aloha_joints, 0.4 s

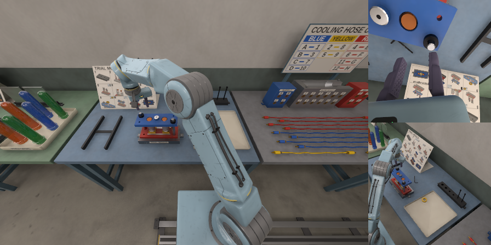R joints -36 38 13 64 -36 94 -11, 499 414 216, -1 0 -100, -51 86 1, 38. Torso joints 430. Base. Head 0 47. Camera 20 185 618, 68 0 -73, 0 -100 0
[-0.637, 0.670, 0.227, 1.119, -0.629, 1.644, -0.184, 0.53, 0.430, 0.000, 0.000, 0.000, 0.000, 0.821]

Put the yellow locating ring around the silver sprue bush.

[-0.458, 0.558, 0.233, 1.310, -0.614, 1.616, -0.418, 0.82, 0.430, 0.000, 0.000, 0.001, -0.002, 0.821]
